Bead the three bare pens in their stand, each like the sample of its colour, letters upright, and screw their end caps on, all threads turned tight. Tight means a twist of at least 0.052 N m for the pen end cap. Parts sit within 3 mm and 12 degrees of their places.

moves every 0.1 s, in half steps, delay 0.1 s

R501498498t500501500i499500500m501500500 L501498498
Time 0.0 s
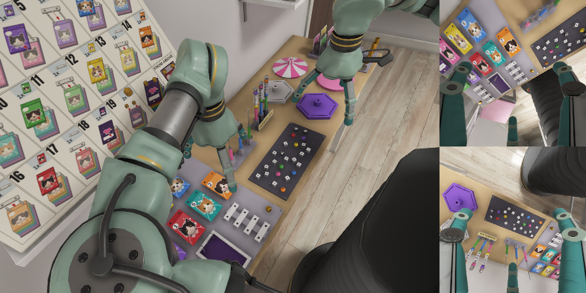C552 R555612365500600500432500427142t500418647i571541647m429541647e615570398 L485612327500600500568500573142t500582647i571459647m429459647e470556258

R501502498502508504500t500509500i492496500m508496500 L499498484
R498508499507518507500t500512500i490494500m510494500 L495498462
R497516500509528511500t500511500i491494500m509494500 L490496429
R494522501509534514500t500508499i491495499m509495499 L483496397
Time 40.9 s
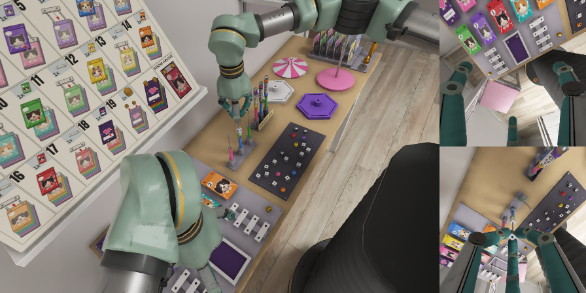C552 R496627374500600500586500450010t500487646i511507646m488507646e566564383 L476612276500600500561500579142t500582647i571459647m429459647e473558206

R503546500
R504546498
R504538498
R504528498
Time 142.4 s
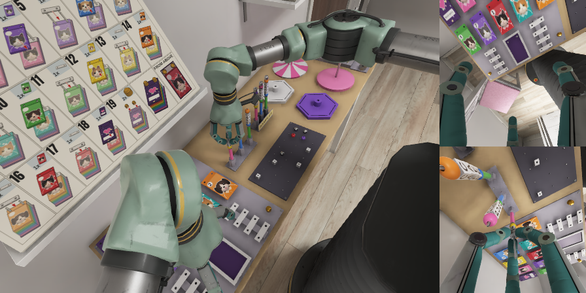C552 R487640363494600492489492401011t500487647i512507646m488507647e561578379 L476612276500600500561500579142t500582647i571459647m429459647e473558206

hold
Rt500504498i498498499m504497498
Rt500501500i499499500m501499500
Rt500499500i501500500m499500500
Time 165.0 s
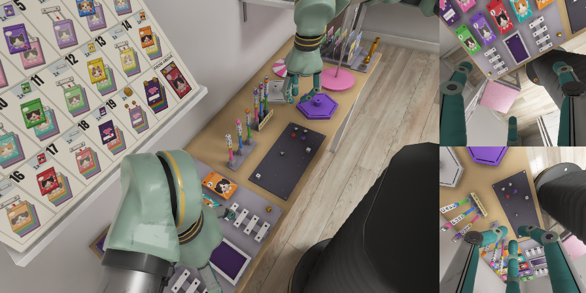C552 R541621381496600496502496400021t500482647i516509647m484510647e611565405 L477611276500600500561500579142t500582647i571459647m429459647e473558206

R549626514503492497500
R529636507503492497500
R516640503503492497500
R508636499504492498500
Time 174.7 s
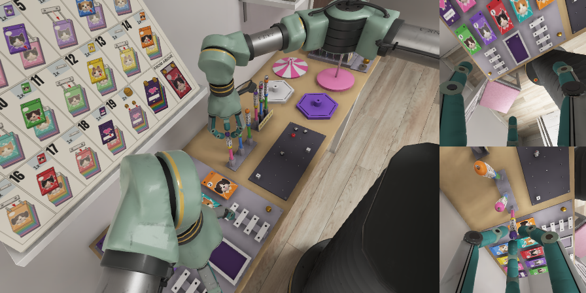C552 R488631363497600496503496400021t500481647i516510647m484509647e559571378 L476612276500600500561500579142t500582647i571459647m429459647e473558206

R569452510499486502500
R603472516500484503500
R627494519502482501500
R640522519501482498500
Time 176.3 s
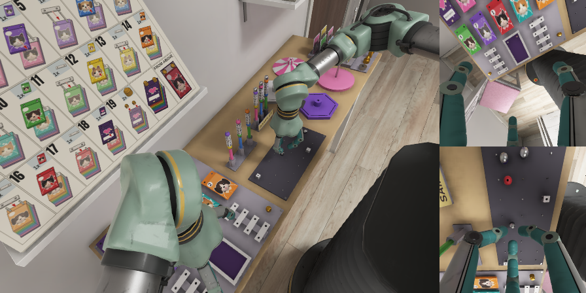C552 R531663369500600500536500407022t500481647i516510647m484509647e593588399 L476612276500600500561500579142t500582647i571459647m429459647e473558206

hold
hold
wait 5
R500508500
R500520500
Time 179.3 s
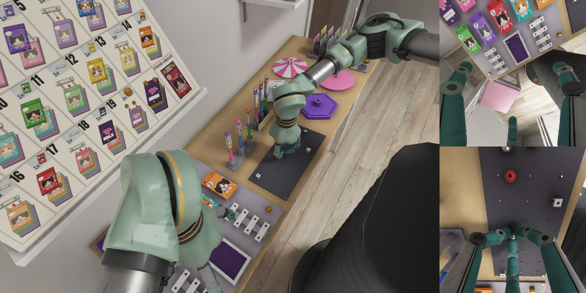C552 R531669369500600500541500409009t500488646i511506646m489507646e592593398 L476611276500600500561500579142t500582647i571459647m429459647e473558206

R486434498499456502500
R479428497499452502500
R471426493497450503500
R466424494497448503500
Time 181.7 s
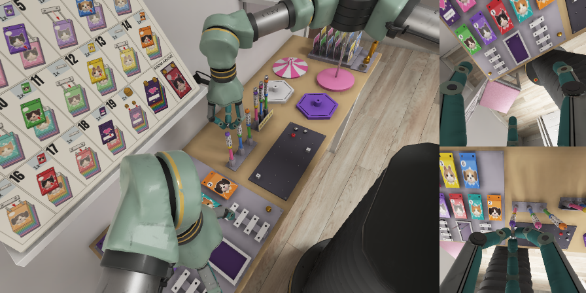C552 R488622363495600493590508543009t500488646i511506646m489507646e562559378 L476612276500600500561500579142t500582647i571459647m429459647e473558206

hold
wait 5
R506498500
hold
hold
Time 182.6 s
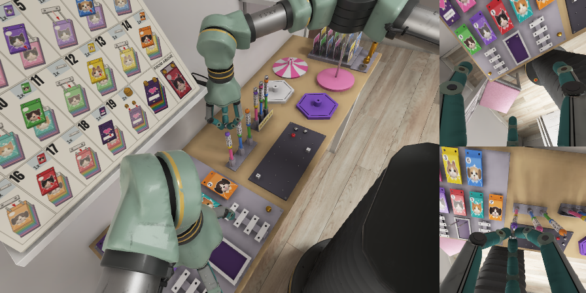C552 R487622363494600494587508549009t500488646i511506646m489507646e561559377 L476612276500600500561500579142t500582647i571459647m429459647e473558206

hold
R504512501503500497500
R503524500507500495500
R503528500i495497498m505496498
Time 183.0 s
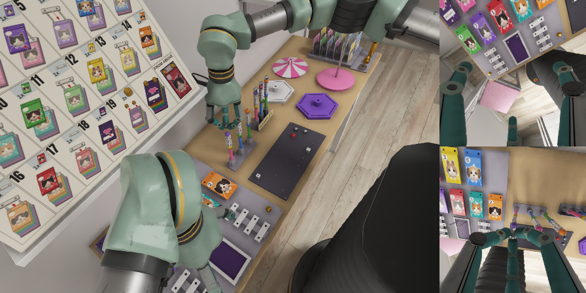C552 R487623363495600494587507549009t500488646i511506646m489507646e561559377 L476611276500600500561500579142t500582647i571459647m429459647e473558206

R503524500
R503514503
R504508501
hold
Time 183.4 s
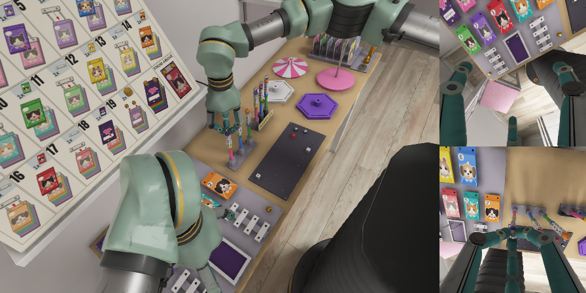C552 R487627363497600496587505549009t500488646i511506647m488506647e559561376 L476612276500600500561500579142t500582647i571459647m429459647e473558206

hold
hold
R503498500498546499500
R503498500497590497500
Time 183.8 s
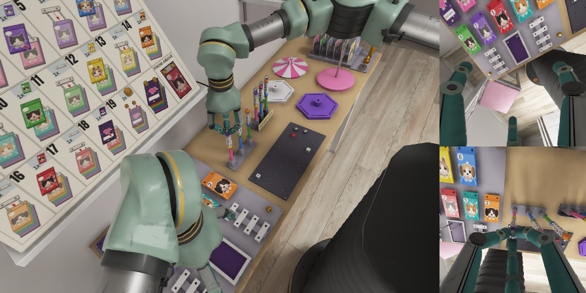C552 R487628363497600496587505548009t500488646i511506647m488506647e559561376 L476611276500600500561500579142t500582647i571459647m429459647e473558206

R503498500497628495500
R503498500495644493500
R503498500495650493500
R503498500495652496500
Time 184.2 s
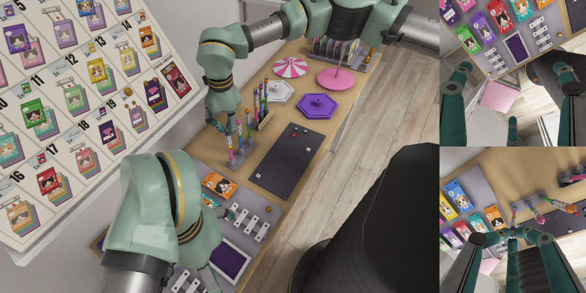C552 R487628363497600497600503497009t500487646i511506647m488506647e559562376 L476611276500600500561500579142t500582647i571459647m429459647e473558206

R504498498495652496500
R504498501497652495500
R504498501495652493500
R504498501495652493500
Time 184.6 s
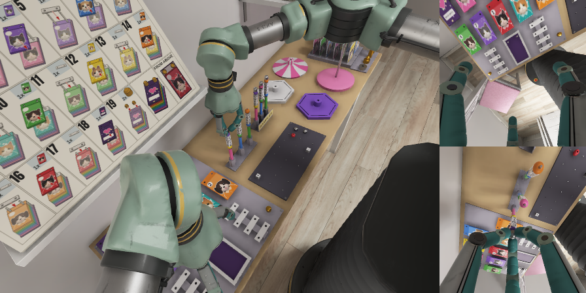C552 R487628363497600497559499419009t500487646i511506647m489506647e559564376 L476611276500600500561500579142t500582647i571459647m429459647e473558206

R503498500495652496500
R503498500495652496500
R504496498495652496500
R504496501495652493500e495524496
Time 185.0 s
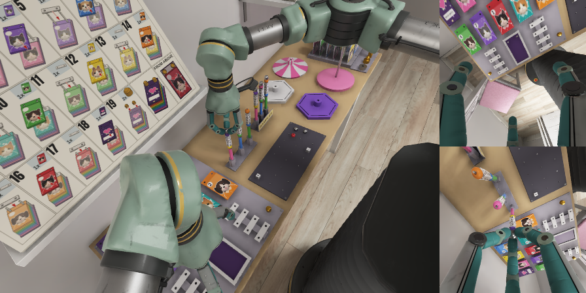C552 R487628363497600496482496402009t500487646i511506647m489506647e559566377 L476612276500600500561500579142t500582647i571459647m429459647e473558206

R503498500495652493500
R504498501495652493500
R504498498497652495500
R504498501497644495500
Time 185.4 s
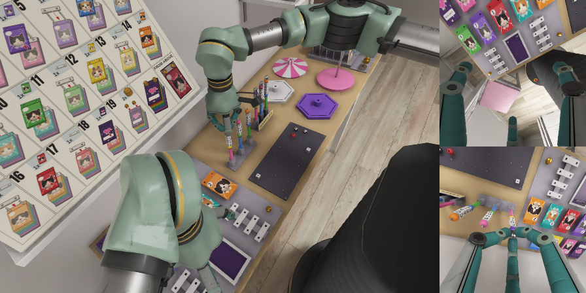C552 R487628363497600496416496446009t500487646i511506647m489506647e559569377 L476612276500600500561500579142t500582647i571459647m429459647e473558206

R504498501497608497500
R504498501
hold
hold
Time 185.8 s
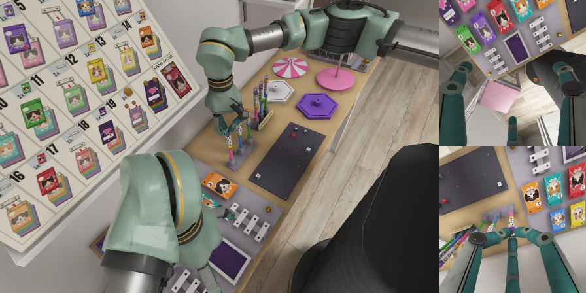C552 R487628363497600496400497498009t500487646i511506647m489506647e559571377 L476611276500600500561500579142t500582647i571459647m429459647e473558206

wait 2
Rt500502499i496498497m504497497
Rt500501500i499499499m501499499
Rt500499500i501500500m499500500
R503496500500502500500t500498499i502501500m498501500
Rt500497499i503502500m497502500
Rt500497500
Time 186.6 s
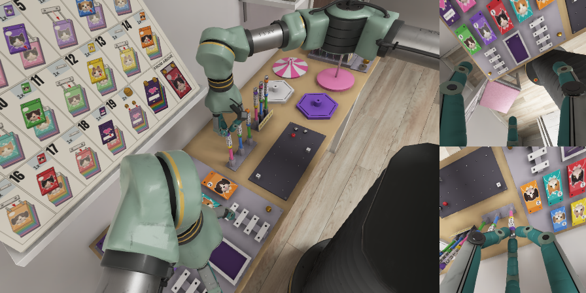C552 R487628363497600496400497500013t500485646i513506647m487507647e559572377 L476611276500600500561500579142t500582647i571459647m429459647e473558206

R503498500500500500500i502502500m497502500
hold
hold
R506500500
R507502498500492500500
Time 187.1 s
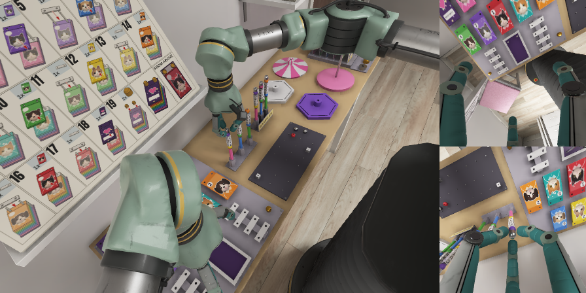C552 R487628363497600496400497500019t500483646i515508646m484509646e559571377 L476612276500600500561500579142t500582647i571459647m429459647e473558206

R507502498502454501500
R506500500502410504500
R504498501503376505500
R503496500503358505500
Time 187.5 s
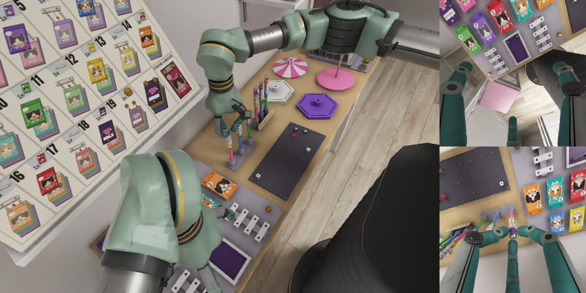C552 R488628363498600496402497482019t500483646i515508646m484509646e559571377 L476612276500600500561500579142t500582647i571459647m429459647e473558206

R503498500505352507500
R504498498505348507500
R503498500505348507500
R504496501505346507500
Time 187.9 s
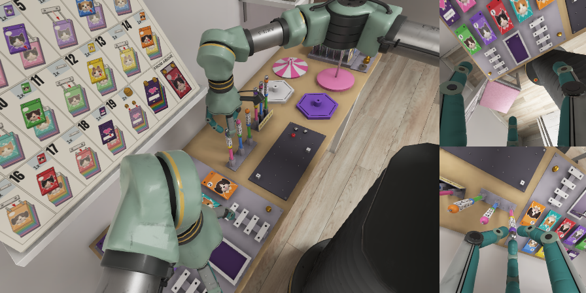C552 R487628363497600496442495419019t500483646i515508646m484509646e559568377 L476612276500600500561500579142t500582647i571459647m429459647e473558206

R504496498505348504500
R504498498505348504500
R503496500505348507500
R504498501505346507500
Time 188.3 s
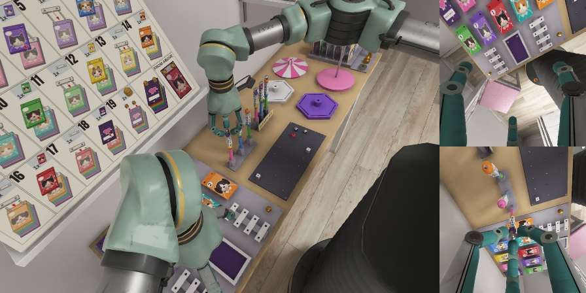C552 R488628363497600496519497402019t500483646i515508646m484509646e559565377 L476611276500600500561500579142t500582647i571459647m429459647e473558206

R504498501505346507500
R504498501505348507500
R503496500503348505500
R503496500503348505500
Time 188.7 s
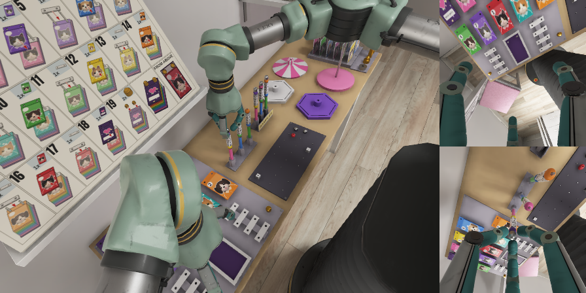C552 R488628363497600497585501447019t500483646i515508646m484509646e559563376 L476611276500600500561500579142t500582647i571459647m429459647e473558206

R503496500503346505500
R504498501505348507500
R504498501505348507500
R506498500505348507500
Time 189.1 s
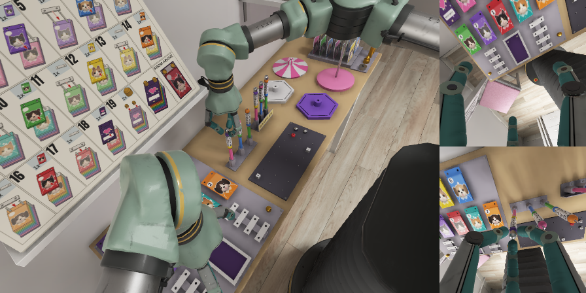C552 R487628363497600496597504525019t500483646i515508646m484509646e559562376 L476612276500600500561500579142t500582647i571459647m429459647e473558206

R504498498505346507500
R504496498505346507500
R503498500506348505500
R503498500506348505500
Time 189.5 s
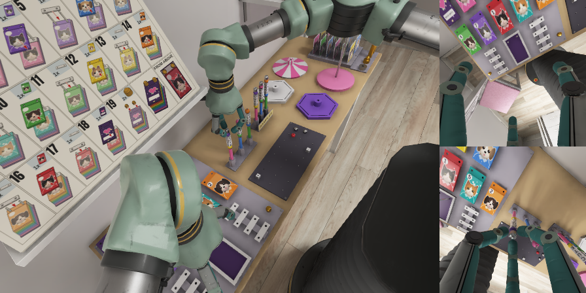C552 R488628363497600496548505587019t500483646i515508646m484509646e559560376 L476611276500600500561500579142t500582647i571459647m429459647e473558206

R503498500505348507500
R504496501503346505500
R504496501503346505500
R504496501505354504500
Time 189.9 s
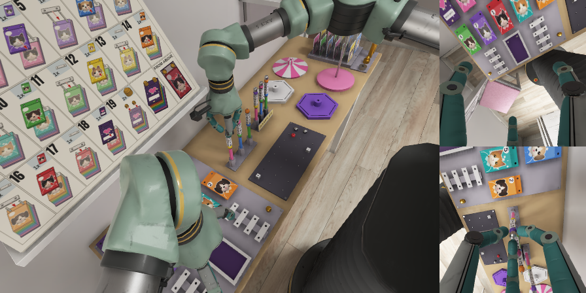C552 R487628363497600496470502595019t500483646i515508646m484509646e559559375 L476612276500600500561500579142t500582647i571459647m429459647e473558206

R504498498505392504500
hold
hold
hold
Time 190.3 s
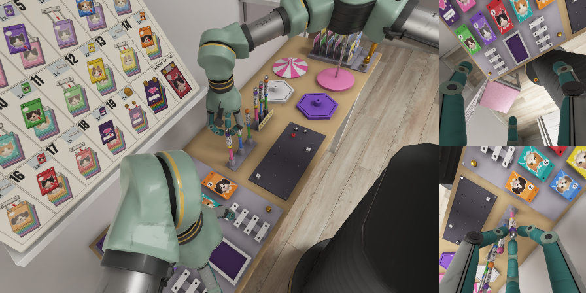C552 R488628363497600497419500558019t500483646i515508646m484509646e559558375 L476612276500600500561500579142t500582647i571459647m429459647e473558206

hold
hold
Rt500503500i496498500m503498500
Rt500504500m504498500
Ri496498500m504498500
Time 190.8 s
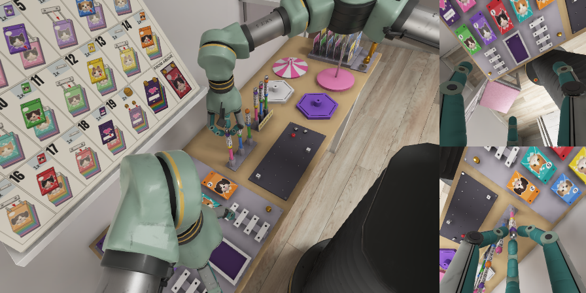C552 R488628363497600497417499555019t500483646i515508646m484509646e559558375 L476611276500600500561500579142t500582647i571459647m429459647e473558206

Rt500504500i495498500m504498500
Rt500504500i495498500m504497500
Rt500499500i499499499m501499499
Rt500502498i495497496m505497496
